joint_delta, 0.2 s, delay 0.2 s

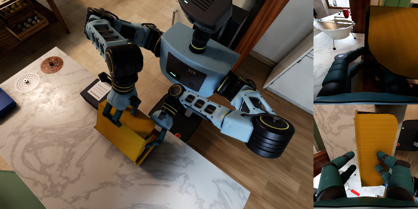R joints 128 18 -87 81 -70 103 66, 460 -37 1123, 26 0 -97, -97 -1 -26, 48, tips 19 -32 131, 19 32 131, -19 32 131, -19 -32 131. L joints 129 27 -113 139 -137 94 31, 469 73 1023, 96 6 -28, 7 -100 3, 0, tips 18 6 130, 19 -7 130, -19 -7 130, -19 5 130. Torso joints 570. Base. Camera 553 165 1616, -35 -25 -90, -62 78 3

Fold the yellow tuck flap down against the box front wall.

R486490497473511509482503t500500500i500502501m500501501r500500500 L501502502500502499499500t500494498i500509495m500510495r500492495 B500500500
